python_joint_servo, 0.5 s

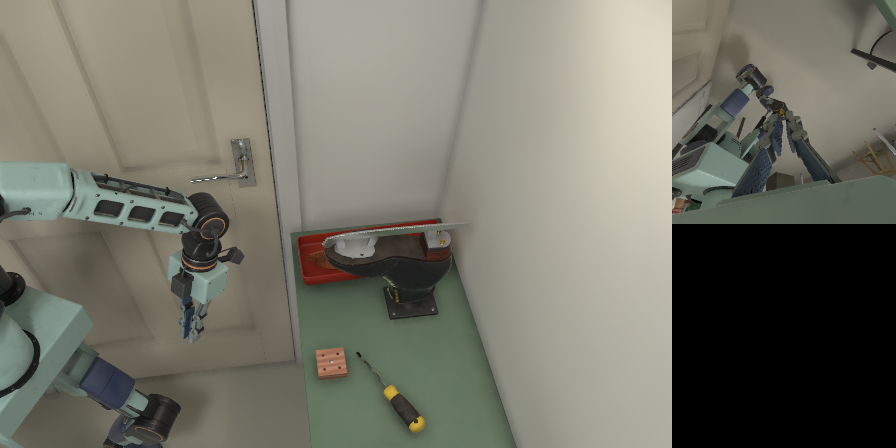R joints -18 22 25 111 -19 68 -23, 340 188 908, -13 -32 -94, 97 -26 -4, 8. Torso joints 278. Base. Camera 804 -234 1891, -22 61 -76, 94 35 0
arm.servo_j([-0.313, 0.387, 0.435, 1.938, -0.331, 1.195, -0.397])
arm.gripper.move(0.008)
torso.move(0.278)
base.move(0.000, 0.000, 0.000)

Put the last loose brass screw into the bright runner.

arm.servo_j([-0.247, 0.223, 0.568, 1.860, -0.370, 1.224, -1.019])
arm.gripper.move(0.006)
